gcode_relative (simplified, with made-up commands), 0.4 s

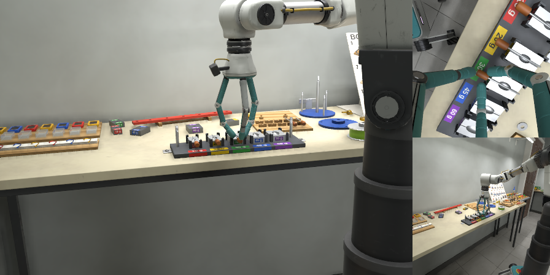R 433 -194 47, 0 0 -100, 76 -65 0, 20, tips 0 -16 199, 14 9 200, -14 8 201. Base. Camera -183 696 342, 61 -75 -27, -78 -63 -3

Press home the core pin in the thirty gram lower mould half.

G91 G1 X0.0 Y-0.1 Z0.4 A0.0 B0.0 C0.0 S18.6
M100 (middle) -0.3 -0.7 -1.0
